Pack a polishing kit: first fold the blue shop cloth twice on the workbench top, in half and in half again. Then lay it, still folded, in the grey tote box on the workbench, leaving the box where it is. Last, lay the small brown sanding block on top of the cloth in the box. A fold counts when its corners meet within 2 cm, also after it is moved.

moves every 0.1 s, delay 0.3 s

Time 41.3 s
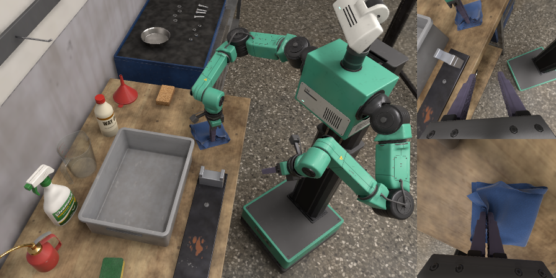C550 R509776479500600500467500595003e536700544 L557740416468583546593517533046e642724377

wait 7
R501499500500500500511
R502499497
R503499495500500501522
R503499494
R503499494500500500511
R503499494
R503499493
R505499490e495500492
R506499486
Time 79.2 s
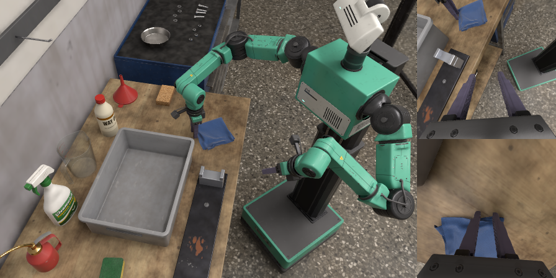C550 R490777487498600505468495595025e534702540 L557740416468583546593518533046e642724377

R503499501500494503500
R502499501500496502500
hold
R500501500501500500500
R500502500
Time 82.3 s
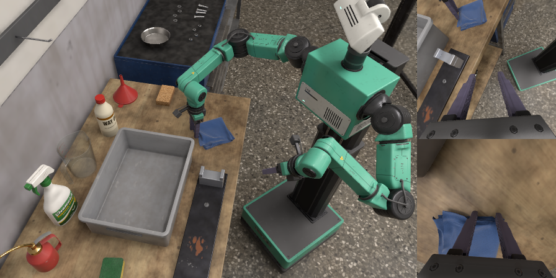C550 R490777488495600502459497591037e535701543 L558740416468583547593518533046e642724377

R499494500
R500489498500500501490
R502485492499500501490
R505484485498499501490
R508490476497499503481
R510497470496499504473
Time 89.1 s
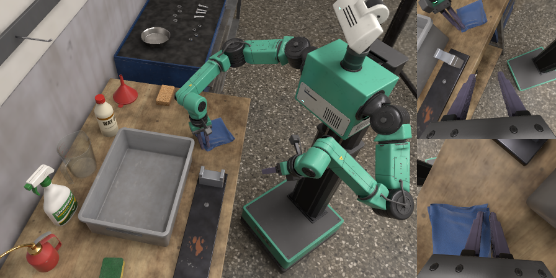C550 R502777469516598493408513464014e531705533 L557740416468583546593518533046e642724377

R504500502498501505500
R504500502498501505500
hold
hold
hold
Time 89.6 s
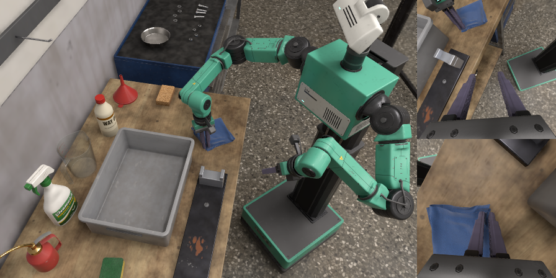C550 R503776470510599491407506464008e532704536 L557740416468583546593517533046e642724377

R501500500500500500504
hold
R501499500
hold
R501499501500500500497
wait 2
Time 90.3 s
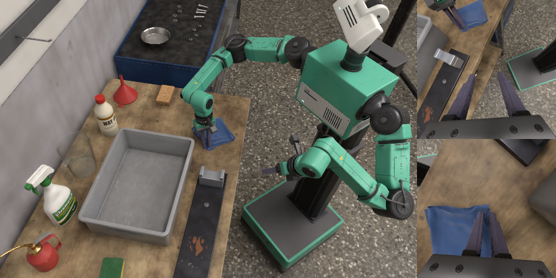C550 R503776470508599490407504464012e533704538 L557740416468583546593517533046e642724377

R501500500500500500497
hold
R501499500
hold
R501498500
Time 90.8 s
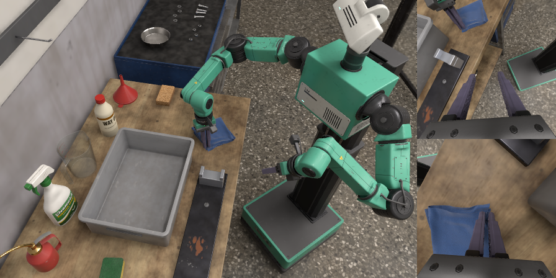C550 R503776470508599490407504464007e533704538 L557740416468583546593518533046e642724377

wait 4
R501499501500500500504
R500499500
R500499500500500500514
R499499499
R499498499500500501506
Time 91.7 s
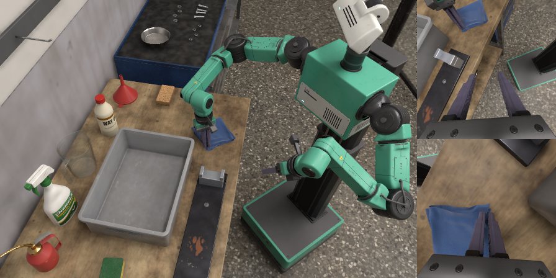C550 R503776470508599490407504464010e533703538 L557740416468583546593517533046e642724377

R499498499
R499497500500500500503
R499492501
R500488502
R501486503
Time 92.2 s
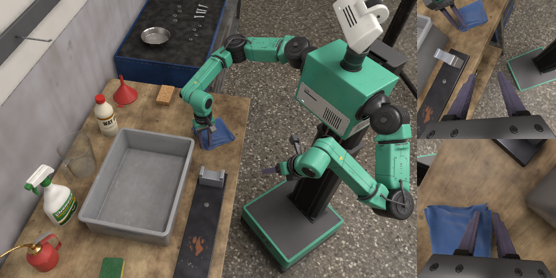C550 R502776469508599490407504464029e533703537 L557740416468583546593517533046e642724377

R501487503
R501491502
R501497501500500500503
hold
R501500500
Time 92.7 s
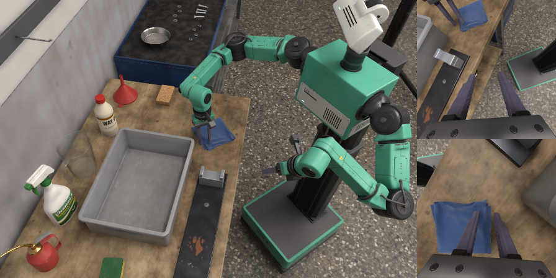C550 R502770470508599490407504464030e533702539 L557740416468583546593517533046e642724377

hold
hold
R502499504499506500500
R502499508498512501505
R502500514497519501500
R502500518496525501504
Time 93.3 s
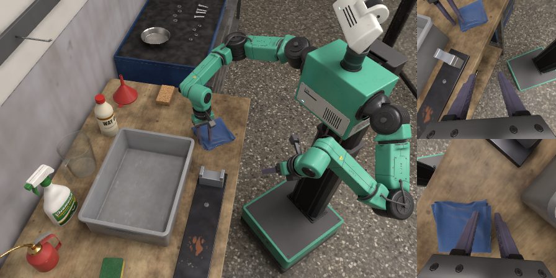C550 R502770470508599490407504464033e533702539 L557740416468583546593517533046e642724377

R503500521495530501500
R503500522495532501504
R503500523495533501500
R503500523495533501505
R503500522495532501500
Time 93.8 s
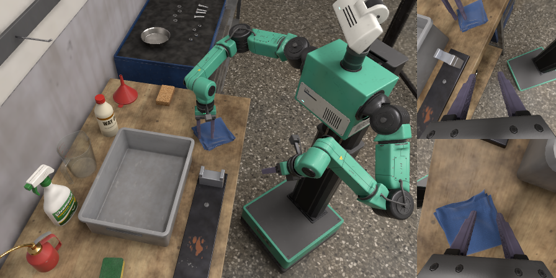C550 R502770478501598482400501501042e539697549 L557740416468583547593517533046e642724377

R503500522495532501504
R503500522494533501500
R503501522494533500503
R503502521495530500500
R503503517496525501500
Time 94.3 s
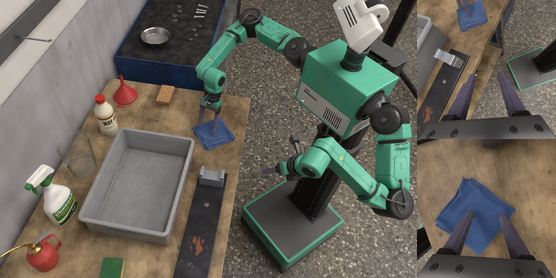C550 R503770490486596477418502558055e549687560 L557740416468583546593517533046e642724377

R502509511498516501500
R501513505499508500500
R501510501
hold
hold
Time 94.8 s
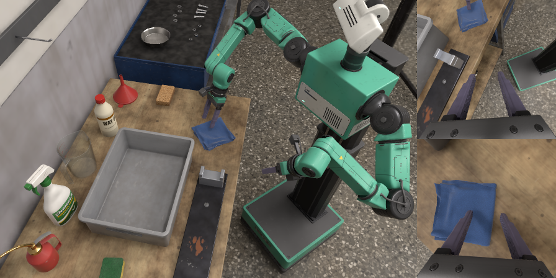C550 R504773500474594479455508589058e555680564 L557740416468583546593518533046e642724377

hold
hold
hold
hold
R500498500
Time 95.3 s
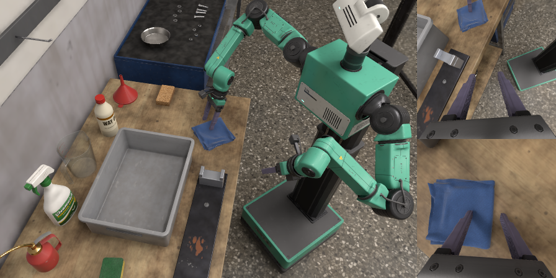C550 R504776500474594479457508590058e554681563 L557740416468583546593517533046e642724377

hold
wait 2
R501500500
R501502499
R500504499
R500504499
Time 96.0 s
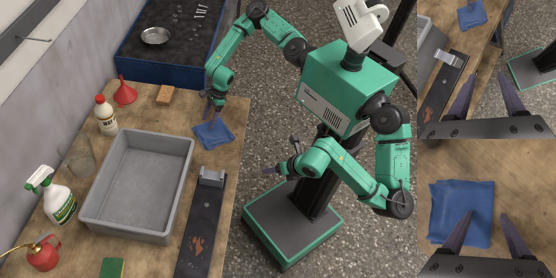C550 R504775500474594479457508590058e554681563 L557740416468583546593517533046e642724377

R500503499
R500504499
hold
hold
hold
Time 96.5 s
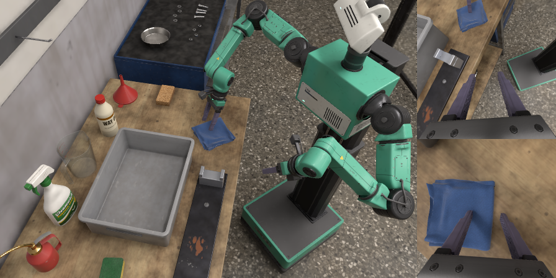C550 R504776500473594479457507590057e553682563 L558740416468583546593518533046e642724377

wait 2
R500504499
R500504498499500499489
R501504496498500499500
R502504494496499499477
R504503491495499498500
R505503489495499497490
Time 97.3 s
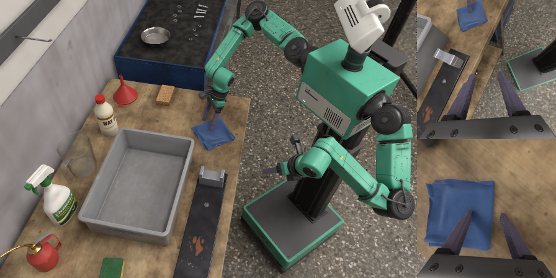C550 R504776500473594480457507590058e553683563 L558740416468583546593518533046e642724377

R506504488494499497490
R506503487493499497490
R506503486493500496490
R506503486494500497490
R504503489497499499491
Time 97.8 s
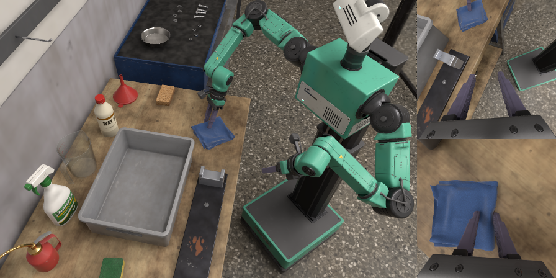C550 R504776499475594476457512590028e554682563 L557740416468583546593518533046e642724377

R504503491498499499491
R503502493498500499495
R502502496498500499495
hold
R501502498
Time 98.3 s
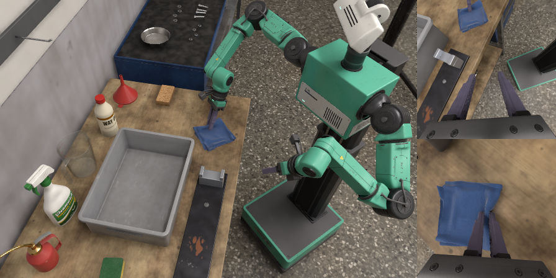C550 R506776495478593471458518589010e553683563 L558740416468583546593518533046e642724377

hold
hold
R502494497503500501500
R504488494506500503500
R505480492508500504500
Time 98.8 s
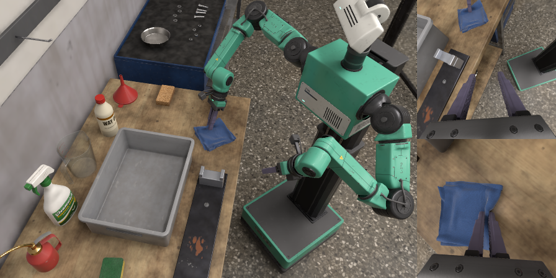C550 R506776495478593470458519589008e553683563 L557740416468583546593518533046e642724377

R507474492510500505500
R506476495509500505500
R504483497507500504500
R503491498
hold
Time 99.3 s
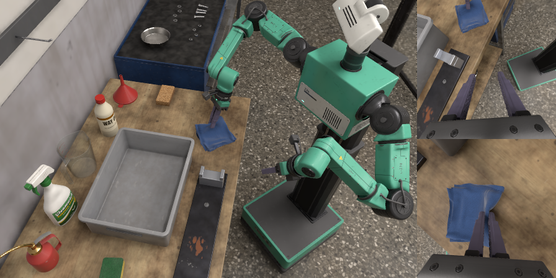C550 R508768491472594482457505590007e553683563 L557740416468583546593517533046e642724377

hold
hold
hold
hold
hold
R502500500
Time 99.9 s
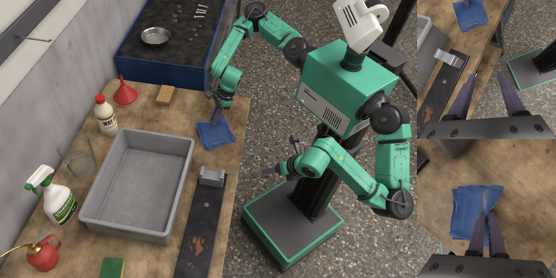C550 R508765491470594486457500590007e552683562 L557740416468583546593517533046e642724377

hold
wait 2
R503490495
R506480490500499500500
R509471485501498500500
R510465482501497500500
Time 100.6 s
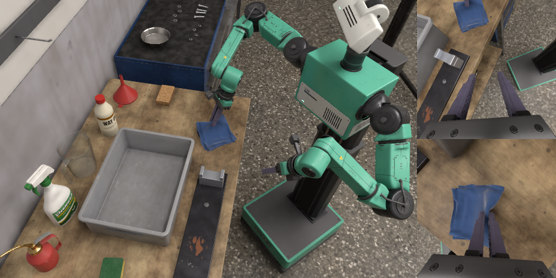C550 R509765491470594486457500590007e552683562 L557740416468583546593517533046e642724377

R509460482500496501500
R507457484500495501500
R502453487501493501500
R498450490501490501500
R496448492501489502500
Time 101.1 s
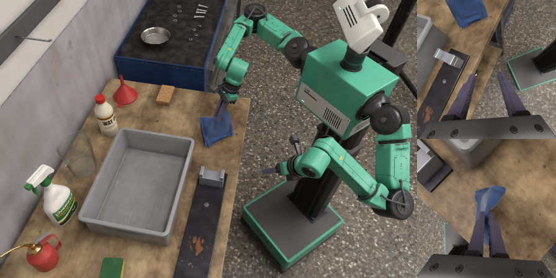C550 R513747482470594485452499588007e550684561 L557740416468583546593517533046e642724377

R495448493502489502500
R494449491502488502500
R490452487502487502490
R480466478502485502500e471506465
R471481468502482503500
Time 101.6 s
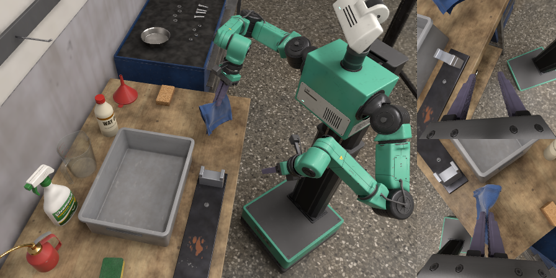C550 R511720477471594482437495577005e544687556 L557740416468583546593518533046e642724377

R466491462502481504500
R464496460502482504500
R464497460502482504500
R464498461502482505500
R464503462501484505500
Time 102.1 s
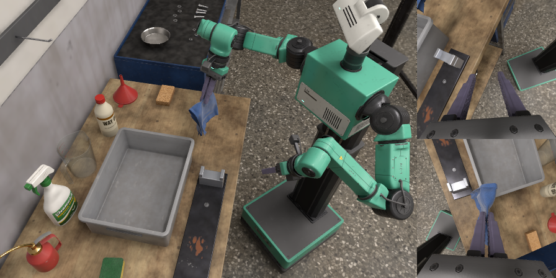C550 R498707463474594477417491554004e530690537 L557740416468583546593518533046e642724377

R465508463501486504500
R466513464501488503500
R469515467501490503500
R476514475500493503500
R483510484500496503500
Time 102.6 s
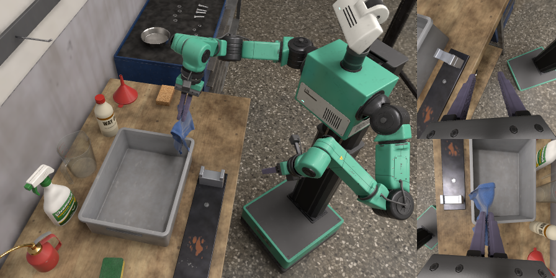C550 R479708442478594473405485527004e524688515 L557740416468583546593518533046e642724377

R491505493500498502500
hold
hold
hold
hold
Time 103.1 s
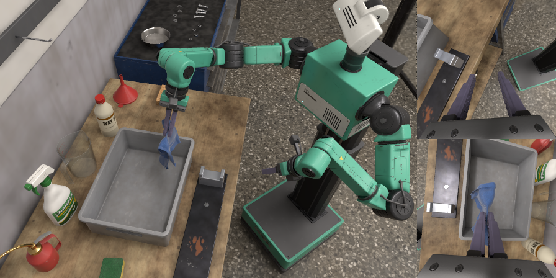C550 R470713432478593471403483518004e525685502 L557740416468583546593517533046e642724377

hold
hold
R500499501
hold
hold
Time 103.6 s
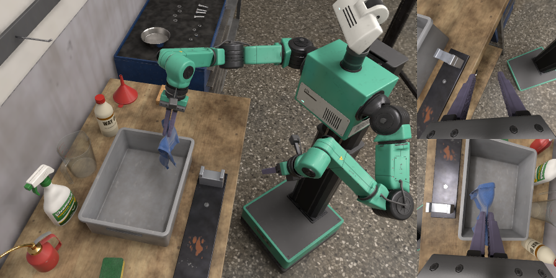C550 R470714432478593471403483518004e525685502 L557740416468583546593517533046e642724377

hold
hold
hold
hold
hold
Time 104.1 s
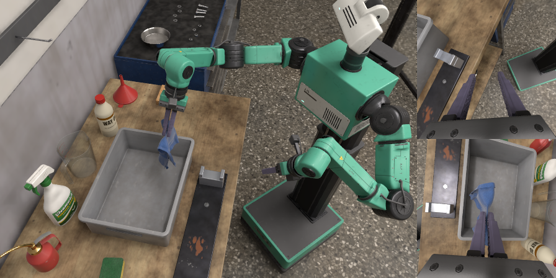C550 R469714432478593471403483518004e525685502 L557740416468583546593517533046e642724377

hold
hold
R502510501499500498500
R503523501499500497500
R503536502498500495500
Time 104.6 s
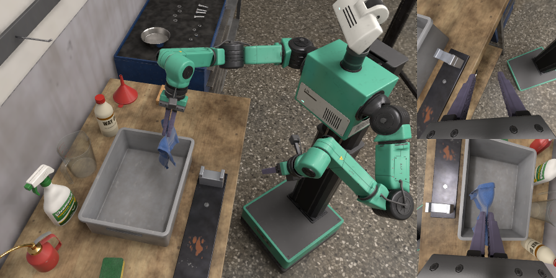C550 R469714432478593471403483518004e525685502 L557740416468583546593517533046e642724377

R504543501497499494500
R505545501497499494500
R505542501498500494500
R501538501
R495534502
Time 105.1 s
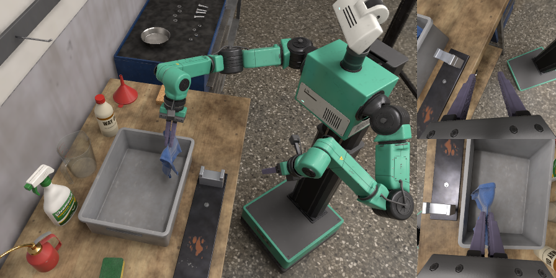C550 R470730432485594468402491518004e525692504 L557740416468583546593517533046e642724377

R485528504501500504500
R477522505501500508500
R474519506502500511500
R474519506503500513500
R476519506503500513500
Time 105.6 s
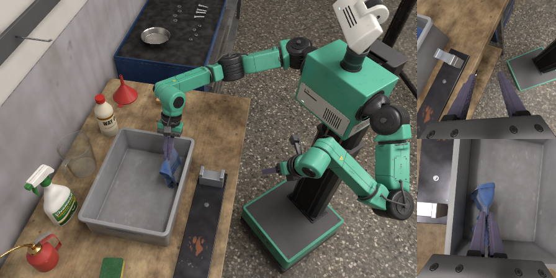C550 R466749433486594468402492519004e526700504 L557740416468583546593518533046e642724377

R478520505503500514500
R480521505503500514500
R483521504503500513500
R486520503503500511500
R488519503502500509500
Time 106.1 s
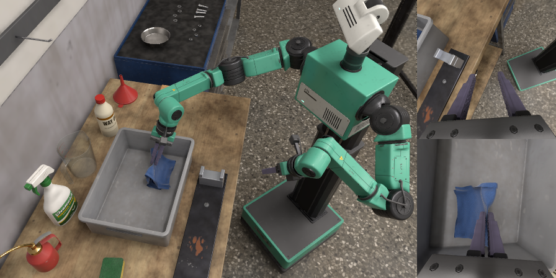C550 R453760436466590473406469518004e526703502 L557740416468583546593518533046e642724377

R491517503501500508500
R493514502501500507500
R496507502
hold
R502499501
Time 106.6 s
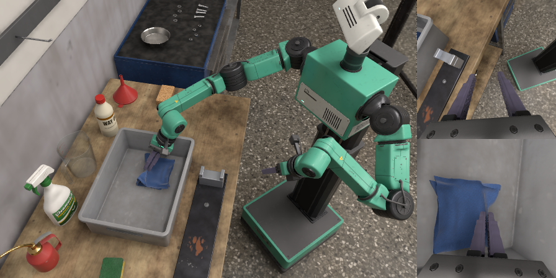C550 R445771437451584476413453516004e528707499 L557740416468583546593517533046e642724377

hold
hold
hold
R502498501
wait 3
R509499499499500496500
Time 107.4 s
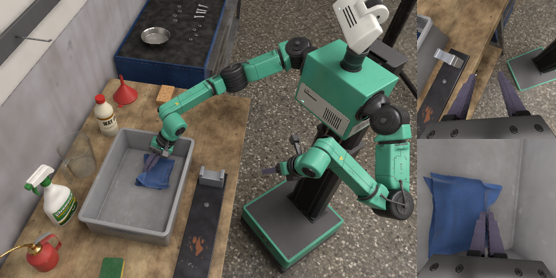C550 R444772437449583476414452516004e528708499 L557740416468583546593517533046e642724377

R516499498498500492500
R519499497497500490500
R519499497497500490500
R518499497497499490500
R516499498497499492500
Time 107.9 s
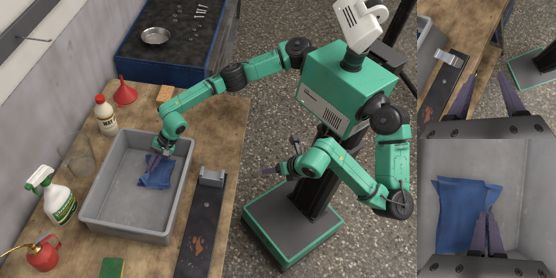C550 R448772436455586475411458517004e528708499 L557740416468583546593517533046e642724377

R514500498498500493500
R512500498499500493500
R512499498499500493500
R512499498498500494500
R511499499498500494500
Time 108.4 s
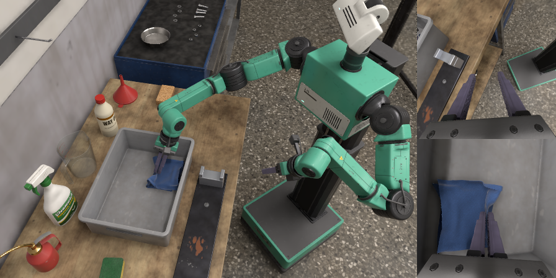C550 R456773435469591471405474518004e528708501 L557740416468583546593517533046e642724377

R510499499498500494500
R507499499
R504499500
hold
hold
